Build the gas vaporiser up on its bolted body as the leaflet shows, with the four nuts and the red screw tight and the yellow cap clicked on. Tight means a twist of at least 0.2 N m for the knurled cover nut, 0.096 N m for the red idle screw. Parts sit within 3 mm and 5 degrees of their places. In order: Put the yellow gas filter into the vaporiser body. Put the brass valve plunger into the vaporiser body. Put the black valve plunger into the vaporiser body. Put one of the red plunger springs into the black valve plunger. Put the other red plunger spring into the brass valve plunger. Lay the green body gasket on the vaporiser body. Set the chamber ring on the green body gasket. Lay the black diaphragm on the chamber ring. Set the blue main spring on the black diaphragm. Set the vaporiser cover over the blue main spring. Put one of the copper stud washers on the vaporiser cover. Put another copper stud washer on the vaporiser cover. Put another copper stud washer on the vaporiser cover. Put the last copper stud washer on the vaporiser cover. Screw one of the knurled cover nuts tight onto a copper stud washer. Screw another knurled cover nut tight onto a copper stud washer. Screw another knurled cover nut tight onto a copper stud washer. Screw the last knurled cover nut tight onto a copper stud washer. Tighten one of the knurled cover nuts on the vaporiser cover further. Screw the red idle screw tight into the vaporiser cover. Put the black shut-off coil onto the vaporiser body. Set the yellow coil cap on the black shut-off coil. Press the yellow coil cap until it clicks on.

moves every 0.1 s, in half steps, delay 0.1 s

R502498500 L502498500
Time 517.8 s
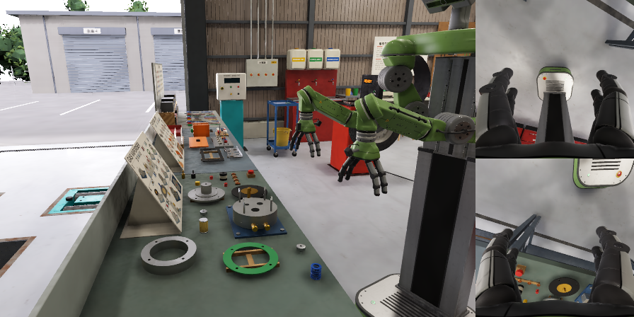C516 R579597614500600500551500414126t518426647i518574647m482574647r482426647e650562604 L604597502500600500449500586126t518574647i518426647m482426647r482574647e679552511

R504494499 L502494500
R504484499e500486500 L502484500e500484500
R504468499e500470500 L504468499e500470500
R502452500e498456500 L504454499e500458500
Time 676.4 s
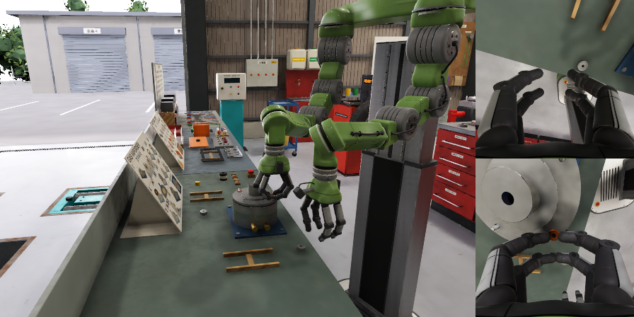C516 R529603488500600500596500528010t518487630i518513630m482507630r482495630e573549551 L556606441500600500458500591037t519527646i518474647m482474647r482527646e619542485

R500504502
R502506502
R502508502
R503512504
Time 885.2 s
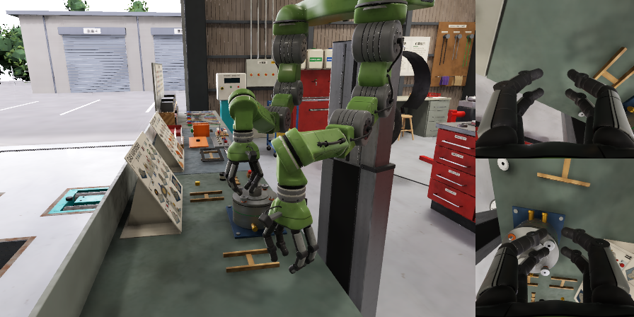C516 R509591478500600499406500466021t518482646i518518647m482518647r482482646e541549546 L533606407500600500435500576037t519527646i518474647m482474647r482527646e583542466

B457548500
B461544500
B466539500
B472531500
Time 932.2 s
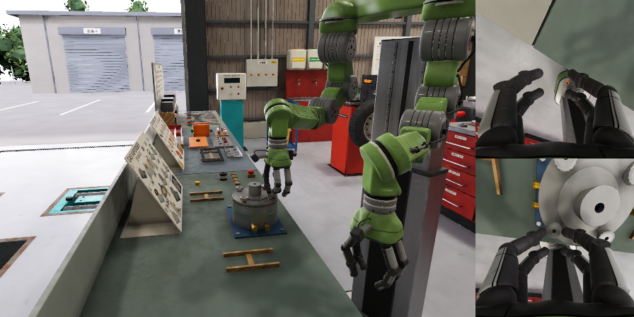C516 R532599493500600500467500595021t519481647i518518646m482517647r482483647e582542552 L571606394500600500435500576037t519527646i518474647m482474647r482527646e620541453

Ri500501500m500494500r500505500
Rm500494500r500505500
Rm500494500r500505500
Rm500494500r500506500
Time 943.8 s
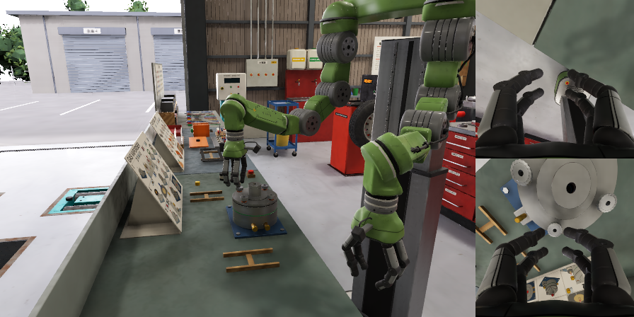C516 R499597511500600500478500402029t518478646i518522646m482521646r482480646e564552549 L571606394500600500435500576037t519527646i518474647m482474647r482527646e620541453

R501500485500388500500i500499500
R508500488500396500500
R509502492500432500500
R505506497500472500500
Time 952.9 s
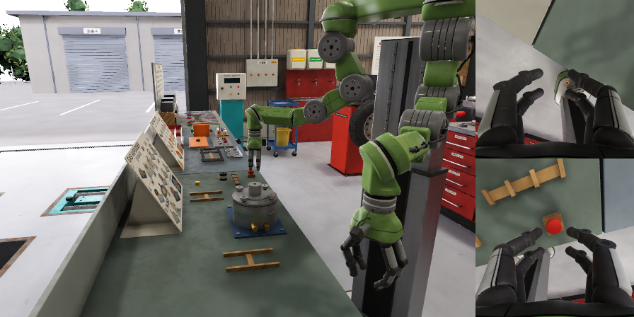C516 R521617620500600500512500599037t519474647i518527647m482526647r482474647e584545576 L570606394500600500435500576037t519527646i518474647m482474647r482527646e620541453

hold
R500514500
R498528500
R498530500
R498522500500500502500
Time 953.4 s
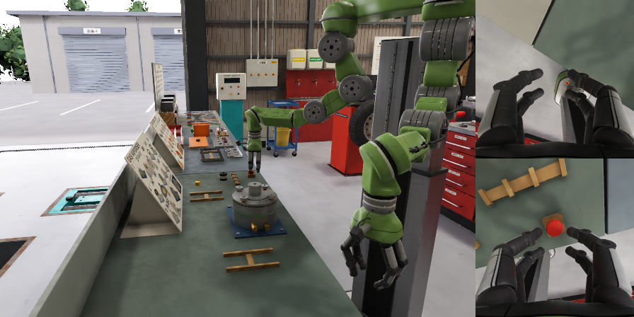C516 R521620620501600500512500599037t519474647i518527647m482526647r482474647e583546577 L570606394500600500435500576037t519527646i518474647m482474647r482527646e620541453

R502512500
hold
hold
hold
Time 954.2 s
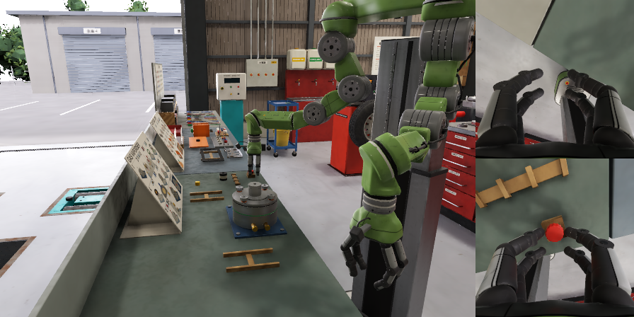C516 R521623620500600500512500599028t519478647i518523647m482523647r482477647e583547577 L570606394500600500435500576037t519527646i518474647m482474647r482527646e620541453

Rt500506500i500494500m500494500r500506500
Rt500501500i500499500m500494500r500506500
Rt500500499i500499499m500494500r500506500
Rm500494500r500506500
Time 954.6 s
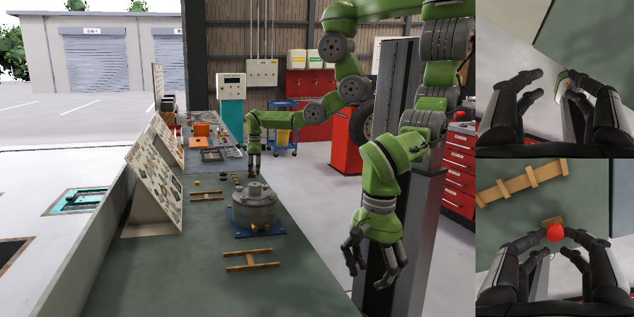C516 R521623620500600500512500599025t519480648i518521648m482516647r482484647e583547577 L570606394500600500435500576037t519527646i518474647m482474647r482527646e620541453

Rm500494500r500506500
Rm500494500r500506500
Rm500494500r500506500
Ri500498499m500498499r500502499
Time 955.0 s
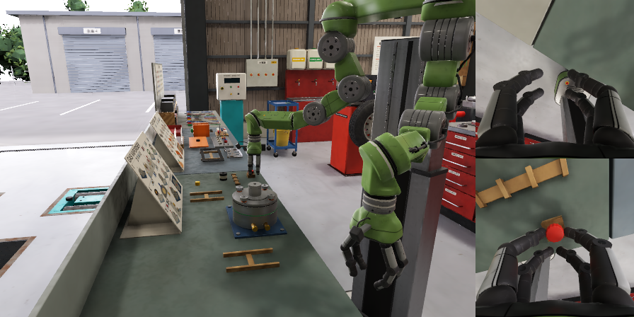C516 R521623620500600500512500599025t519480647i518521647m482509647r482491647e583547577 L570606394500600500435500576037t519527646i518474647m482474647r482527646e620541453

Rt500506499i500492498m500494497r500506497
Rt500508497i500489496m500492495r500508495
R502496500t500506498i500491498m500494497r500506497
R502472498t500506498i500491497m500494497r500506497
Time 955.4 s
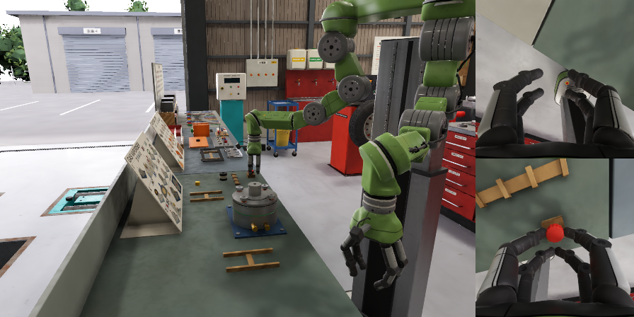C516 R521623620500600500512500599023t519481647i518520646m482506646r482494646e583547577 L570606394500600500435500576037t519527646i518474647m482474647r482527646e620541453

R500448488500498500500i500490497m500493497r500507497
R491444453500488500500t500507498i500489497m500492497r500508497
R481454416500476500500t500508497i500488496m500491496r500509496
R464462399500470500500t500510496i500486495m500489495r500511495
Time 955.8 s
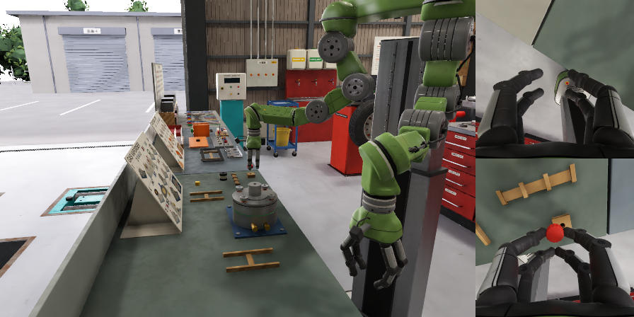C516 R519614613500600500506500600022t519481647i518520647m482506646r482494646e585545575 L570606394500600500435500576037t519527646i518474647m482474647r482527646e620541453

R449466400500468500500t500511496i500485495m500488494r500512494
R443468399498468498500t500512496i500483494m500486493r500514493
R449470400498468498500i500482494m500485493r500515493
R461472396498468500500e481482487
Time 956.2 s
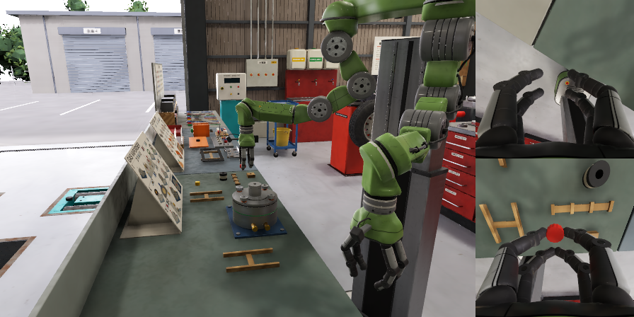C516 R509607592500600501484499599022t519482646i518520647m482506645r482494645e584543572 L570606394500600500435500576037t519527646i518474647m482474647r482527646e620541453

R472470389498468500500
R483470385498470500500
R489470384498470500500
R499472384498468500500e492504481 Le500498498
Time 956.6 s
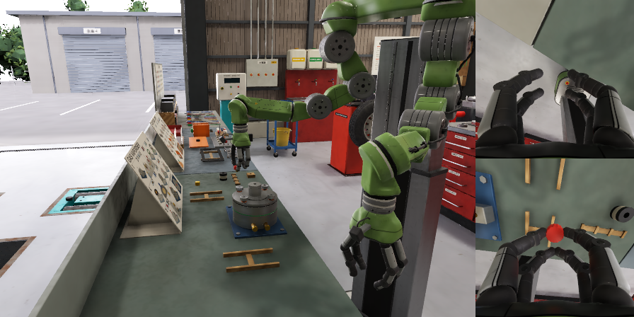C516 R503601567500600501460499592022t519482647i518519647m482505646r482495646e581539568 L570606394500600500435500576037t519527646i518474647m482474647r482527646e620541453

R506472387498468500500
R514474387496468501500
R521470388496468499500
R533470389498468498500
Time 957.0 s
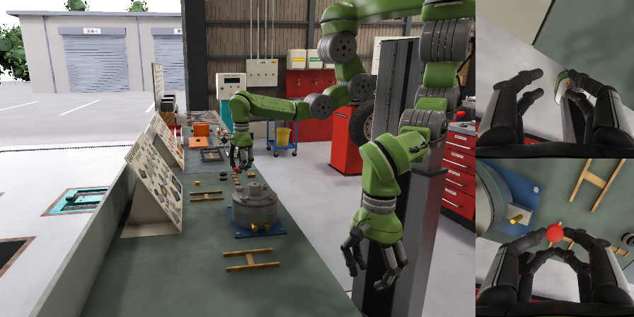C516 R505596546499600501443499582022t519482647i518519647m482505646r482495646e580539565 L570606394500600500435500576037t519527646i518474647m482474647r482527646e620541453

R538468393498468500500
R544468393498470500500
R544466395498472498500
R539466396498476498500
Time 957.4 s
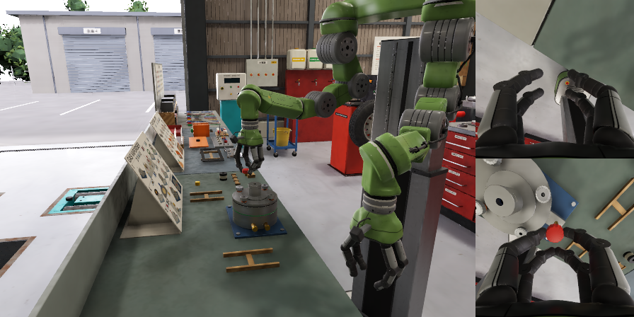C516 R513589524499600501426499568022t519482647i518519647m482505646r482495646e581537561 L570606394500600500435500576037t519527646i518474647m482474647r482527646e620541453

R527470401498480498500
R516492427498480498500
R508514458498478500500e491498485 Le500508498
R503518485498484500500
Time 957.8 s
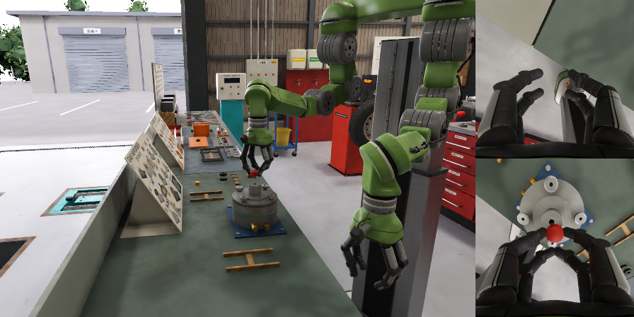C516 R518586506500600500417500555022t519482647i518519647m482505646r482495646e578534554 L570606394500600500435500576037t519527646i518474647m482474647r482527646e620541453

hold
hold
hold
hold
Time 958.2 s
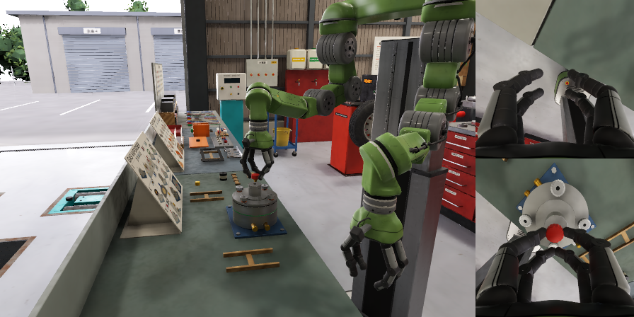C516 R518588505500600500414500551022t519482647i518519647m482505646r482495646e578534553 L570606394500600500435500576037t519527646i518474647m482474647r482527646e620542453

hold
R500500502
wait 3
R500502502t500506498i500491497m500493497r500507497
R498506500t500501500i500499500m500499500r500501500
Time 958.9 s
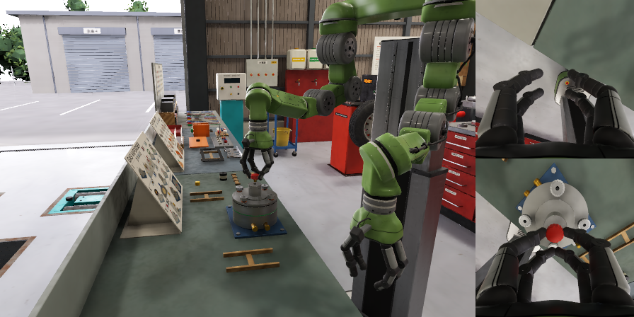C516 R518588505500600500414500551022t519482647i518519647m482505646r482495646e578534554 L570606394500600500435500576037t519527646i518474647m482474647r482527646e620542453

R498508500t500499500i500501500m500501500r500499500
R500506502t500499500i500501500m500501500r500499500
R502508502
R502508502500500500500
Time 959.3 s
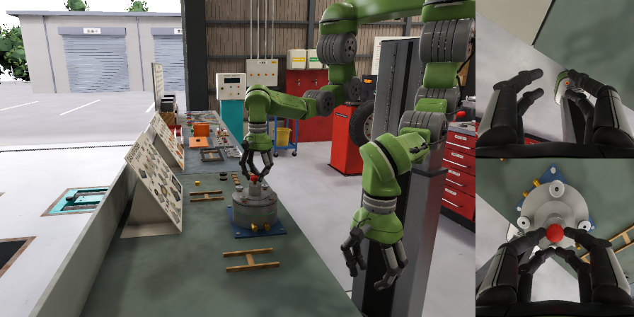C516 R517589505500600500414500551026t519480647i518521647m482507646r482493646e577535553 L570606394500600500435500576037t519527646i518474647m482474647r482527646e620542453

hold
R501502504
hold
Rt500500499
Rt500502499i500498499m500498499r500502499
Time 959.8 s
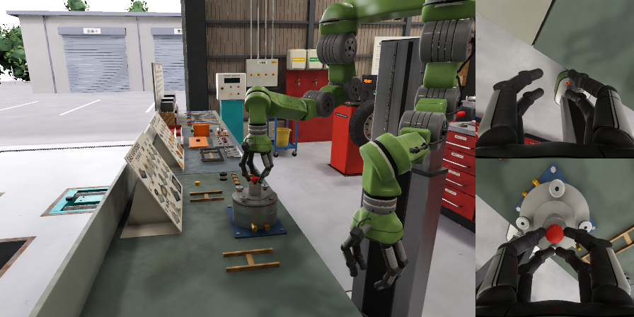C516 R517591505500600500414500551026t519479647i518521647m482508646r482493646e577535553 L570606394500600500435500576037t519527646i518474647m482474647r482527646e620542453

R502498502500502500500
R502498500500512500500t499500500i500497500m500508501r500492501
R505498497500550500500t500503499i500495499m500497499r500503499
R511498492500592500500t500505498i500492497m500492497r500508497
R512498487500616500500t500506498i500492497m500489496r500511496
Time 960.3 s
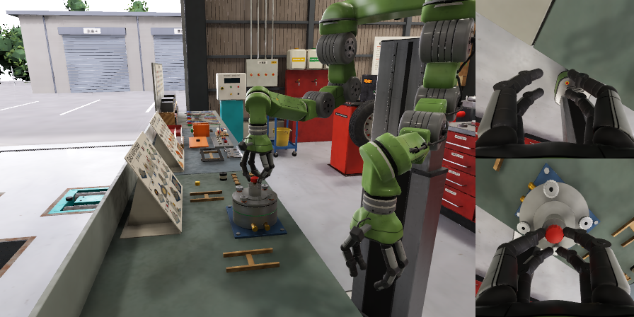C516 R518590504500600500436500577023t518480646i518520647m482507646r482493645e577537553 L570606394500600500435500576037t519527646i518474647m482474647r482527646e620542453

R509498484500620500500t500507498i500490497m500491497r500509497
R507498482500620500500i500489496m500491496r500509496
R503498483500620500500t500507498i500488496m500490496r500510496
R499498484500622500500t500506498i500488496m500491496r500509496
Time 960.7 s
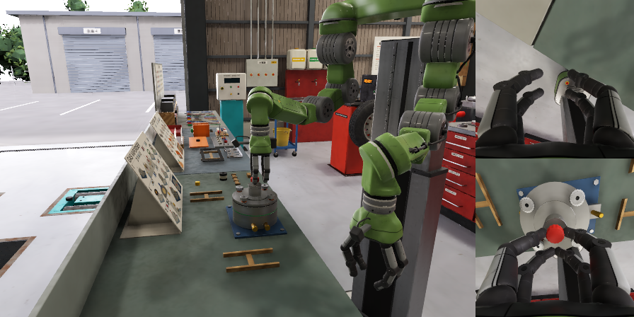C516 R519591501500600501505499600022t518482646i518520646m482506646r482494646e576540551 L570606394500600500435500576037t519527646i518474647m482474647r482527646e620542453

R495498485500622500500t500505498i500489496
R493498485500620500500t500504499i500491497m500493497r500507497
R489498488498620502500t500503499i500492498m500494498r500506498
R486498491498620502500i500493498m500495498r500505498
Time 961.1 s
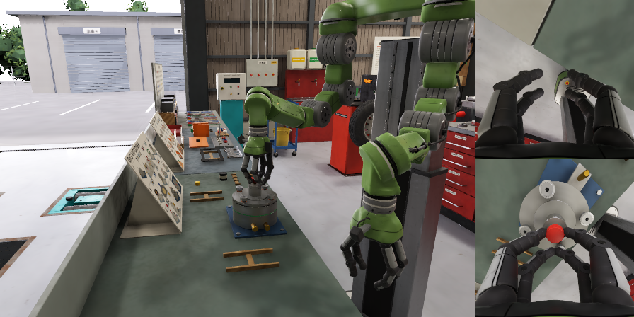C516 R517591498501600500579499561023t518481646i518520646m482506646r482494646e574544548 L570606394500600500435500576037t519527646i518474647m482474647r482527646e620542453

R484498493500622500500t500502499
R483498497500622500500i499494498m500496498r500504498
R482498502500622500500
R483498505500620500500
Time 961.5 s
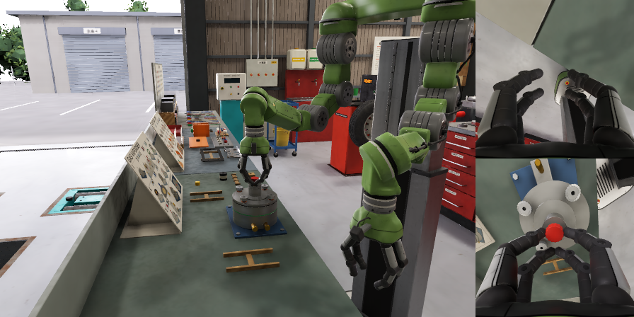C516 R514591497500600500598500480024t519480646i518520646m482506646r482494646e570548546 L570606394500600500435500576037t519527646i518474647m482474647r482527646e620542453

R485498509500620500500t500505498i499491497m500493497r500507497
R489498515500620500500t500507498i499490497m500491496r500508496
R491498518500620502500t500509498i499490497m500490496r500510496
R496498519500622502500t500510497i499490497m500489495r500511495e499506506
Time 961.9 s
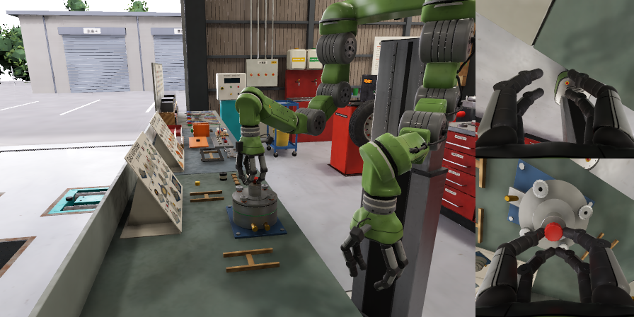C516 R511591498500600500549500413023t519480646i518518646m482506646r482494646e568551545 L570606394500600500435500576037t519527646i518474647m482474647r482527646e620542453

R500498520500620500500t500509497i499490497m500490495r500510495e502498510
R504500520500622500500t500507497i499492497m500492496r500508496e506496511
R508500519500622500500t500506498i499494498m500494497r500507497e508498511
R511500516500620500500t500506498i499495498r500506497e510498510
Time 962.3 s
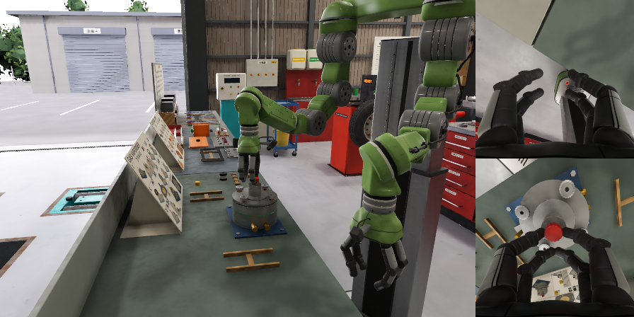C516 R511591502500600500465500406023t518479646i518518646m482506646r482494645e569552547 L570606394500600500435500576037t519527646i518474647m482474647r482527646e620541453

R515498513500620500500t500508498i499493498m500492497r500508497e512500510
R518498511500620500500t500509497i499492497m500491496r500509496e512500510
R520500506500622500500i499491497e512504510
R519500502500622500500t501507497i499492497r500508496
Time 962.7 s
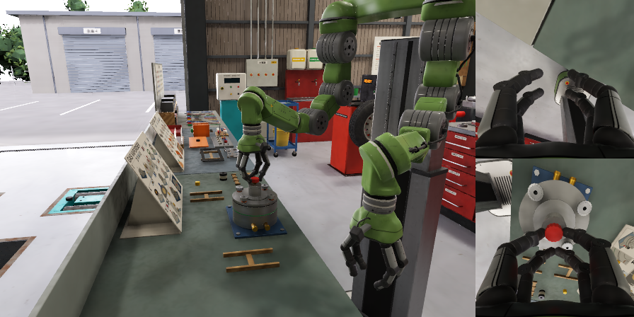C516 R513591505500600500406500465023t518480646i518519646m482506646r482494646e571552550 L570606394500600500435500576037t519527646i518474647m482474647r482527646e620541453

R518498500500612500500t501507498i499493498m500492497
R512498498500574500500i499493498m500493497r500507497
Rt500508497i499491497m500491496r500509496
Ri499491497r500508496
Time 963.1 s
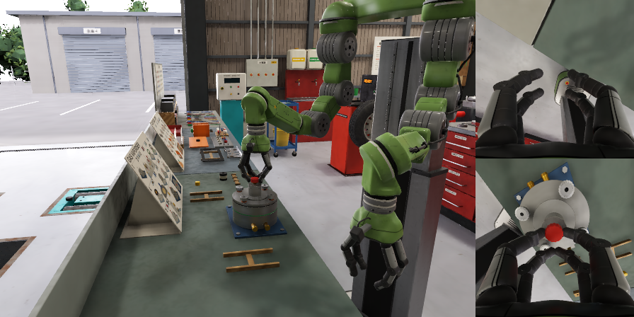C516 R516591505500600500404500529023t518480646i518519646m482506646r482494645e573554550 L571606394500600500435500576037t519527646i518474647m482474647r482527646e620541453

Rt500507498i499492498m500492497r500507497
Rt500505499i499494499m500494498r500506498
Rt500502499i500498499m500498499r500502499
R502496500t500499500i500501500m500501500r500499500
R502494500i500501500m500501500
R500494500498492500500t500498500i500502500m500502500r500498500
R494496501500454500500t500498500i500502500m500502500r500498500
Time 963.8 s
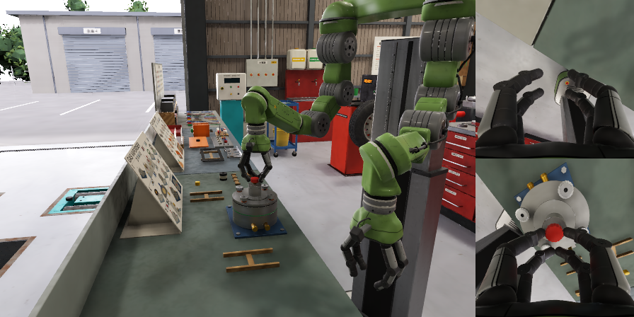C516 R516590505500600500404500528026t518479647i518520646m482508646r482493646e573554550 L570606394500600500435500576037t519527646i518474647m482474647r482527646e620541453

R489498504500412500500t500495500i500506500m500507500r500493500
R484500501500388500500t500495500m500514500r500486500
R485500499500384500500t500497500i500503500m500515500r500486500
R485500495498384500500t501501500i500499500
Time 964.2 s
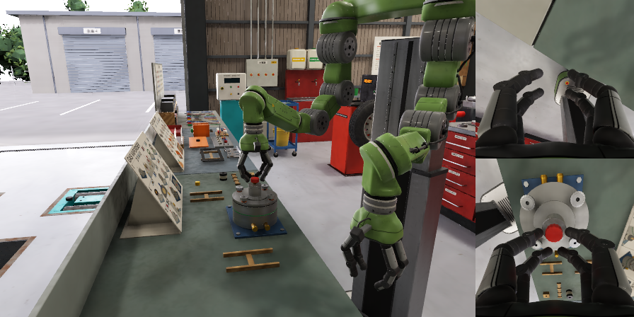C516 R514590505500600500403500478035t518474647i518525646m482514646r482486646e572551550 L571606394500600500435500576037t519527646i518474647m482474647r482527646e620541453

R488500492498384500500i500499500r500494500
R489498488500384500500
R495498485500384500500
R497498484498384500500e495476493
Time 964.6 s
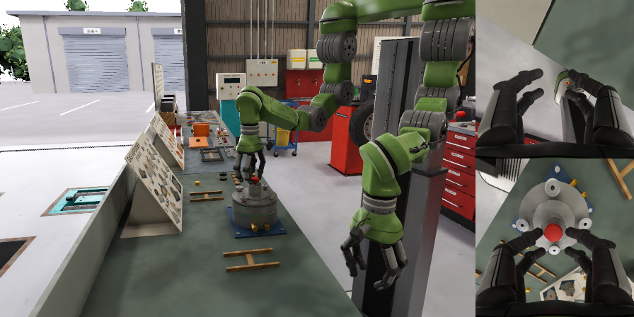C516 R511590503500600500451500413034t519475647i518525646m482525646r482475646e570548548 L570606394500600500435500576037t519527646i518474647m482474647r482527646e620541453

R501500485498384500500e499476494
R505500485500384502500
R507498486500384502500
R510498488500384500500
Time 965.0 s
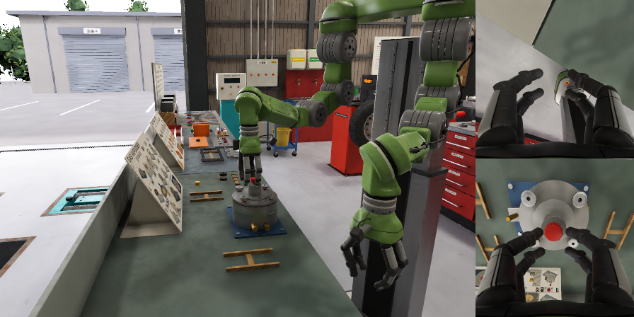C516 R511590499500600500531500405034t519475647i518525646m482525646r482475646e569543547 L570606394500600500435500576037t519527646i518474647m482474647r482527646e620541453

R513500491500384500500
R517500493500386500500
R519498494500384500500
R520498498500384498500
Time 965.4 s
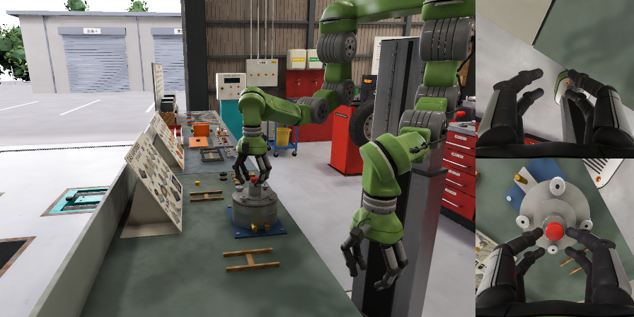C516 R513590497500600500591500458034t519475647i518525646m482525646r482475646e571540547 L570606394500600500435500576037t519527646i518474647m482474647r482527646e620541453

R519500502500384498500
R518500507498384500500e514480509
R516500511498384500500
R515498513500384500500
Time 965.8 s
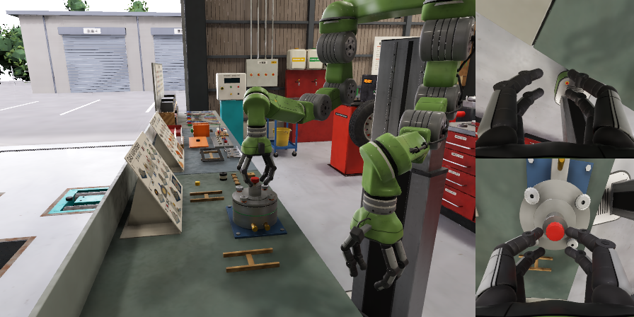C516 R517591496500600500592500539034t519475647i518525646m482525646r482475646e573537548 L570606394500600500435500576037t519527646i518474647m482474647r482527646e620541453

R513498516500384500500e510494510
R509500516500384500500e508506511
R506500519500384500500e508506509
R502500520500384500500e506504509
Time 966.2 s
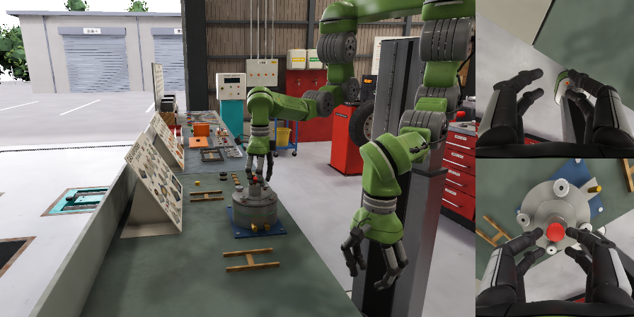C516 R519590499500600500534500594034t519475647i518525646m482525646r482475646e576535551 L570606394500600500435500576037t519527646i518474647m482474647r482527646e620541453

R498498519500384500500e504508507 Le498498498
R496502519500384500500e501504506
R493498518500384500500e499500504
R491498516500384500500e496496501
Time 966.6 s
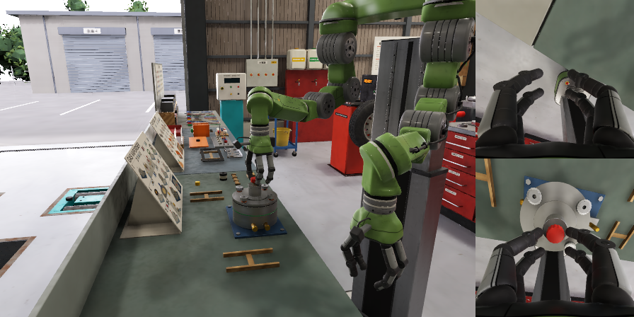C516 R519591503500600500454500589034t519475647i518525646m482525646r482475646e577537553 L570606394500600500435500576037t519527646i518474647m482474647r482527646e620541453

R490500512500392500500
R491500508500430500500
R497500505500472500500
hold
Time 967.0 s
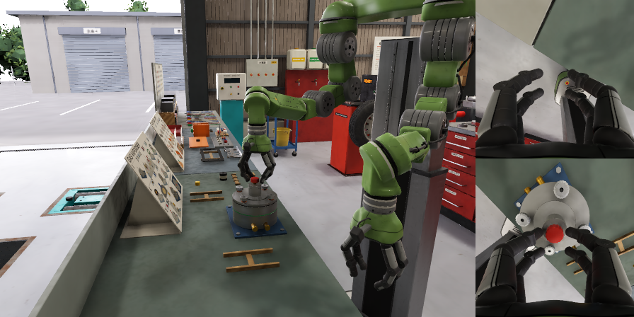C516 R517591505500600500407500537034t519475647i518525646m482525646r482475646e577535553 L570606394500600500435500576037t519527646i518474647m482474647r482527646e620541453

hold
hold
hold
R502498502
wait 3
R502498502500502500500t500505500i500496500m500495500r500504500
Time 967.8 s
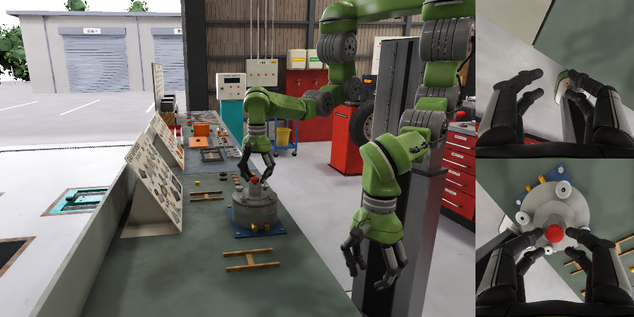C516 R517591505500600500407500536034t519475647i518525646m482525646r482475646e577535553 L570606394500600500435500576037t519527646i518474647m482474647r482527646e620541453

R502498502500504500500m500491500r500510500
R502498502500504500500t500505500i500496500m500496500
R502500502500504500500t500505500i500496500m500496500r500504500
R502500502500506500500t500505500i500495500m500497500r500502500
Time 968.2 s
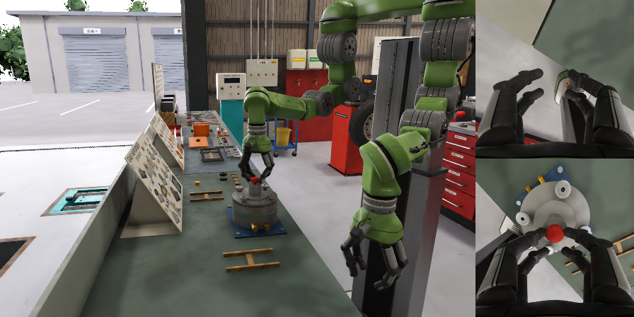C516 R517591505500600500408500538025t519481647i518521647m482519646r482483646e577535553 L570606394500600500435500576037t519527646i518474647m482474647r482527646e620541453

R502498502500514500500t500506498i500491497m500491497r500508497
R508500498500550500500t500517492i500474488m500476489r500524489
R511500494500590500500t500526486i500462479m500466480r500534480
R513498491500612500500t500523488i500467482m500478487r500522487
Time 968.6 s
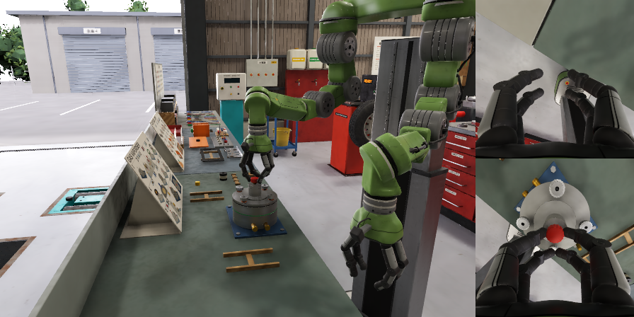C516 R518591504500600500419500559021t519483646i518519646m482506642r482495641e577536553 L570606394500600500435500576037t519527646i518474647m482474647r482527646e620541453

R512498487500616500500t500522490i500468485m500481490r500519490
R509498486500618502500t499521491i500470486m500483492r500517492
R507498484500618500500t499520491i500471487m500484492r500516492
R503498485500616500500t500518492i500472488m500485493r500515493
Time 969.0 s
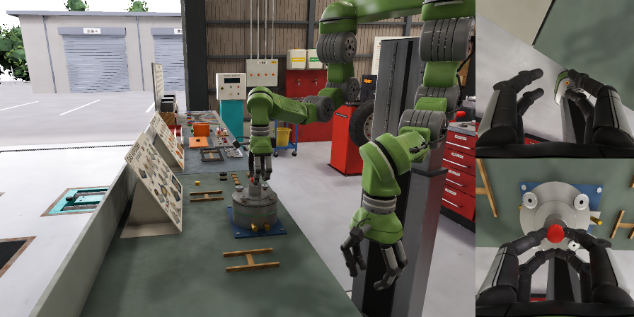C516 R519591501500600501489499599020t519483646i518519646m482506642r482495642e577540552 L570606394500600500435500576037t519527646i518474647m482474647r482527646e620541453

R499498484500616500500t500517493i500474489m500487493r500513493
R497498484500618500500t500516493i500476490m500489494r500511494
R493498487498618500500t500515494i500477491m500490495r500510495
R490498490498616500500i500478491
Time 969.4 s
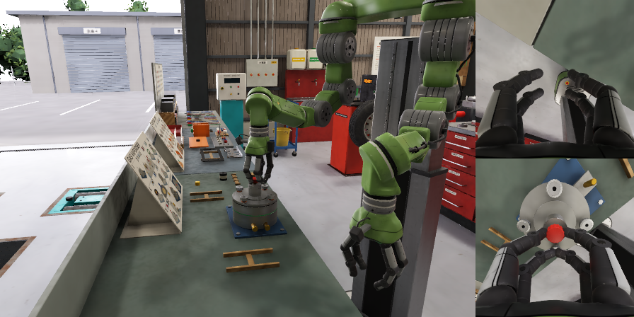C516 R518591498500600501566499575021t519483646i518520646m482506642r482495642e574544549 L570606394500600500435500576037t519527646i518474647m482474647r482527646e620541453

R488498490500616500500t500514495i500478492m500491496r500509496
R486498493500618500500i500479492
R485498497500618500500m500492496r500508496
R486498501500618500500t499513495i500480493m500493497r500507497
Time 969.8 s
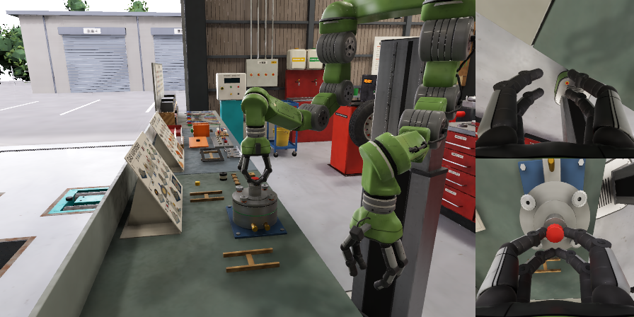C516 R515591497500600500600500491021t519482647i518519646m482506643r482495643e570548546 L570606394500600500435500576037t519527646i518474647m482474647r482527646e620541453

R485498505500618500500i500482493r500506497
R487498507500618500500t499512496i500483494m500494498
R488498511500618500500m500495498r500505498
R490500512500616500500i500484495
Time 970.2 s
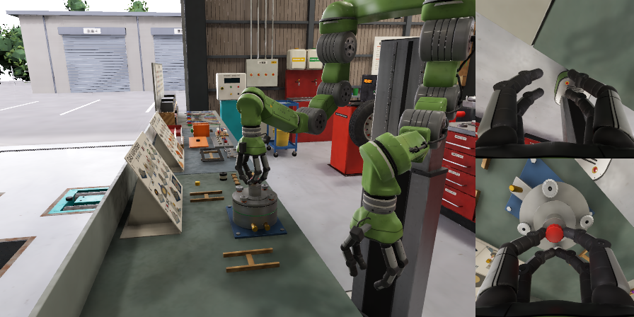C516 R512591498500600500568500427021t519481647i518519646m482507643r482495643e569550545 L570606394500600500435500576037t519527646i518474647m482474647r482527646e620541453

R493500514500618502500t500512495i500486495m500496498r500504498e497506505
R497498517500618502500t500511496r500503499e502500508 Le500506498
R500500518498616500500i500488496m500497499r500502499e506500511
R504500518498616500500r500503499e506500511
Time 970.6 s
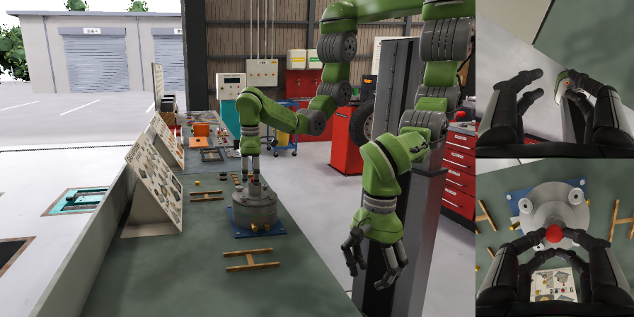C516 R511591501500600500491500400022t519481647i518519646m482507643r482494643e568552546 L571606394500600500435500576037t519527646i518474647m482474647r482527646e620541453

R507500517500618500500e508500511
R509500515500618500500e510498510
R513500514500618500500e512498510
R516498511500618500500e512502510
